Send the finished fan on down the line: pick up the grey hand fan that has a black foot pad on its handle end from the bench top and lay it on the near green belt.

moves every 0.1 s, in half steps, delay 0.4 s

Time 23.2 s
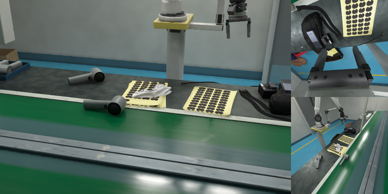C525 R592586582509598480407515534068

hold
R483502496500502500500
R455506491498504501500
R425510487498506501500
R401512484498510501500
R389514483497514503500
R386516486497514503500
R385516490497514503500
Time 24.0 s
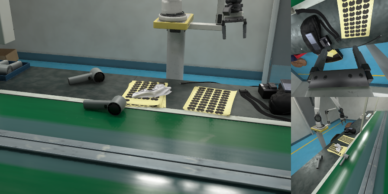C525 R583588581508598479408515536068

R385516492495518503500
R384516496495520503500
R383518500497520503500
R382518501497520503500
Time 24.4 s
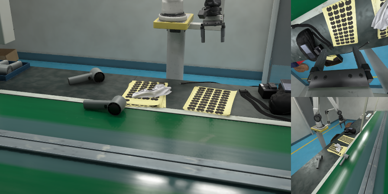C525 R559591578504597477412514545068

R383518506497522503500
R383518508497522505500
R384520510497522505500
R383520514497522505500
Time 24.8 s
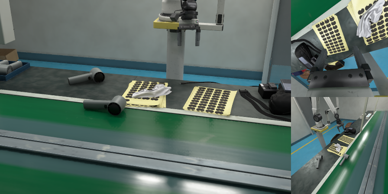C525 R535595577499597474419514557068

R382520518497522505500
R384520520495522505500
R383518522495522505500
R383518524496520507500
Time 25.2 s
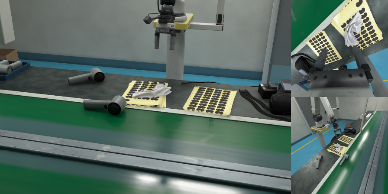C525 R510599580491596472429513569068

R384520529496518507500
R385522533496518509500
R386524535495516511500
R387526538495514511500
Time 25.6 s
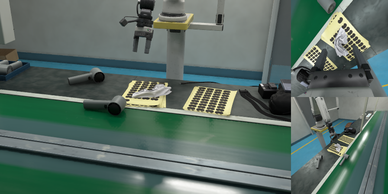C525 R487604585484594471440514579068

R390526543495514511500
R394528546495512511500
R395530548495510513500
R398532553497510514500
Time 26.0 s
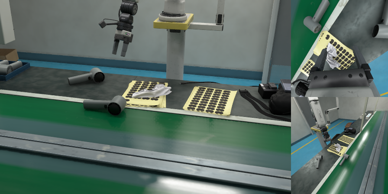C525 R463609592474592470448513585068

R403534558499510514500
R408538562499508514500
R413540567499508514500
R426540564499508512500
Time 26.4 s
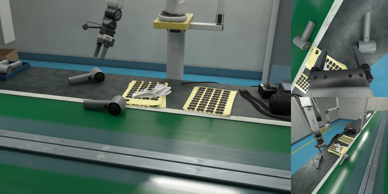C525 R441615603464588470454512588068

R445536554500506510500
R466524537
R485512519501502502500
R494504507
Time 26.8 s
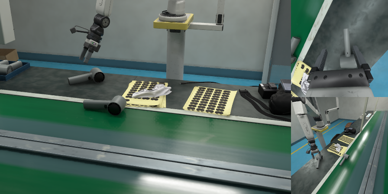C525 R423624616454584471459509591068

hold
hold
R501504496
R499524481
